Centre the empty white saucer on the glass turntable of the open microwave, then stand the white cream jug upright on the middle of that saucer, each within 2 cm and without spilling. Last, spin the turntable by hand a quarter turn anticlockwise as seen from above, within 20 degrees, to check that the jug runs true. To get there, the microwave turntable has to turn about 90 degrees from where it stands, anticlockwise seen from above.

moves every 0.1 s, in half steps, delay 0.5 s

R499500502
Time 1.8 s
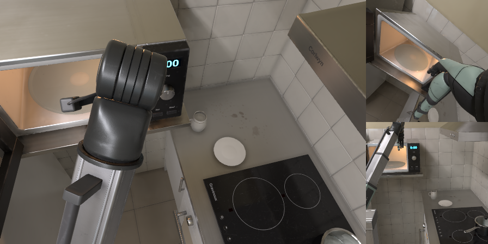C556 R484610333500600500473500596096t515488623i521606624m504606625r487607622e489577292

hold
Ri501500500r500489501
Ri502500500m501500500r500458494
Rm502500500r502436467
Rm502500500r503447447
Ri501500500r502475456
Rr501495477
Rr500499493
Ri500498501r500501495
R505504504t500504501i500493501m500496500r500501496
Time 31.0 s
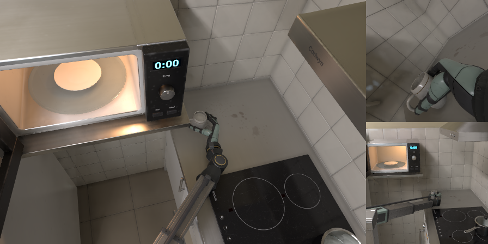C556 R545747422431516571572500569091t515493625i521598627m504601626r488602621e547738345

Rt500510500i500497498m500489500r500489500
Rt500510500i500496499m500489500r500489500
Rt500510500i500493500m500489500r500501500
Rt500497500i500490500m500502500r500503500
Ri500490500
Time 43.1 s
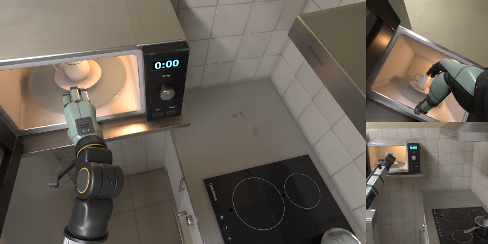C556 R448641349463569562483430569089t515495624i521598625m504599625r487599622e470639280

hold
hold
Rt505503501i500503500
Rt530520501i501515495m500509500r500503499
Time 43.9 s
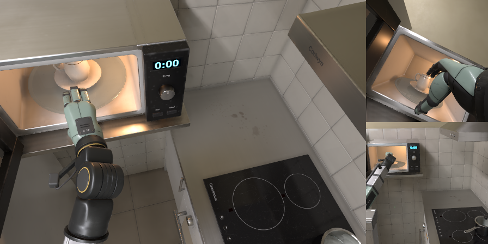C556 R448641349462569561483430569089t515495624i521598625m504599625r487599622e470639280

Rm500511491r498514488
Rt485514492i499499502m500502498
Rt496496504i494479519m499480512r500493506
Rt495480512i490448530m499432516r502456521
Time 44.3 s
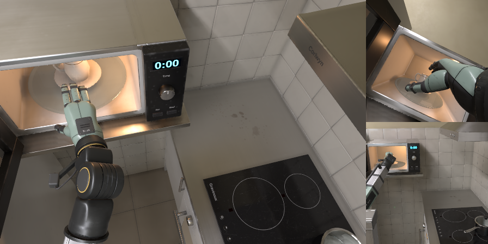C556 R448641349462569561483430569066t575550608i525630610m504631619r485621615e470639280

Rt486466513i492418524m501402484r505411504
Rt473456504i497425509m502419459r507410466
Rt471461495i500452498m503460456r506441449
Rt478473493i501482497
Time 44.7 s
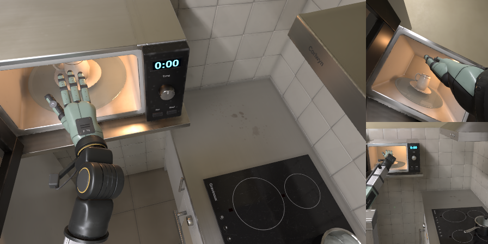C556 R448641349462569561483430569028t558602575i526642599m504648607r483643600e470639280

Rt489487496i500495499m501498493
Rm500500495r500500494
R495502506500498497500t499499498
R486506515t499499498
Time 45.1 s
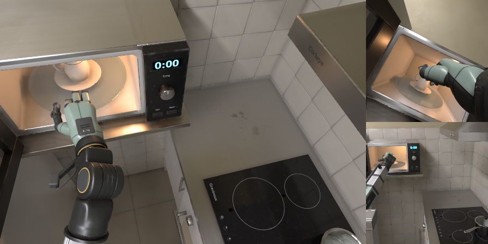C556 R448642349462569561483430569000t539565587i517558627m505547591r489547593e470639280

R467512533498494493500t498499498m500500499
R445522553496492489500
R426528572494490485500
R410534585493488482500
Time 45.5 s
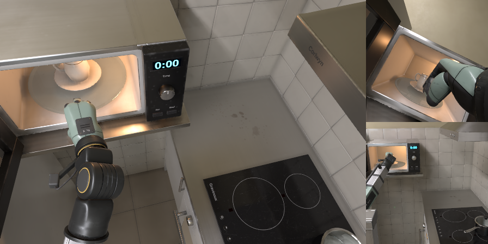C556 R448641349462569561483430569000t523545582i517549625m506543576r490540568e470639280

R404536590493486480500
R403538592493486480500
R409542587492488481500
R420546575494490485500
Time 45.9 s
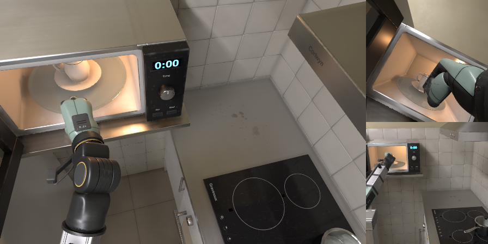C556 R443644354463572559478431569000t521544580i517548625m506544575r490540566e466639287

R441550555496492489500
R466550532498494493500
R485548514
R496540505
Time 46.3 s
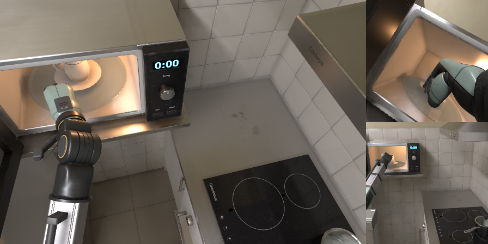C556 R428650368467578554466437570000t521544580i517548625m506544575r490540566e455639303

R504530498
R509518494500502500500
R524512488500504500500i500498499
R540510483498508499500i500498499
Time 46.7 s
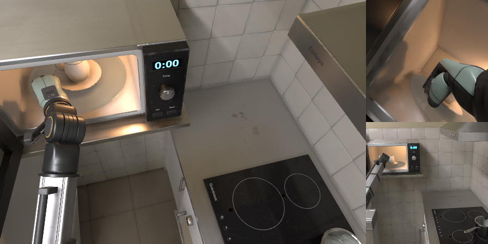C556 R419658376470581551459441570000t521544580i517548625m506544575r490540566e449644310

R557508481498510499500i500497499
R572508482498512499500i500495499
R580508488498514499500
R582508494498514499500
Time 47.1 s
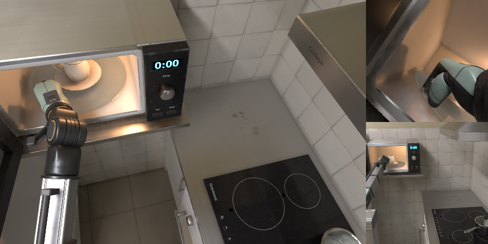C556 R419661375470581551459441570000t521544580i517552626m506544575r490540566e449647309

R583510503498514499500i501494498
R582510512498514499500
R581510519498514499500i501495498
R579510528498514499500i501495498
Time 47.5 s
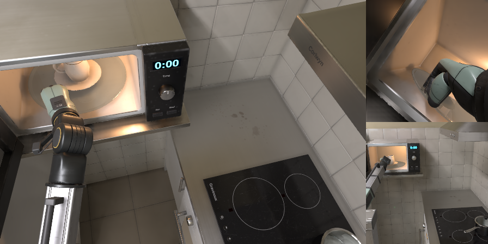C556 R428661372472580552463441571000t521544580i517551626m506544575r490540566e455647304

R576510535498514499500
R572512544498514499500i500497499
R567512551498514499500
R561512556498512499500
